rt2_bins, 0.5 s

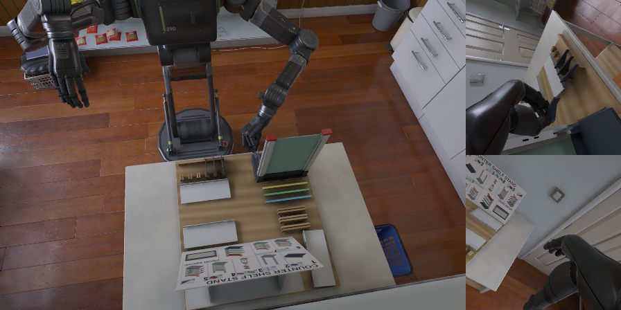R 472 -282 1317, 0 0 -100, 100 0 0, 96, tips 15 -12 123, 21 106 124, 4 106 125, -13 107 122, -28 104 102. L 539 228 980, 53 11 -84, -20 98 1, 0, tips 16 -41 124, 24 -54 125, 7 -54 125, -10 -42 56, -22 -42 51. Base. Camera 1096 19 1981, -47 11 -88, 15 99 4

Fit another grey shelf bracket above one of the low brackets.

0 128 129 128 128 128 128 0 128 128 128 128 128 128 128 128 128 128 128 128 128 128 128 126 221 144 126 123 148 255 128 128 128 128 128 128 128 128 128 128 128 128 128 128 128 128 128 128
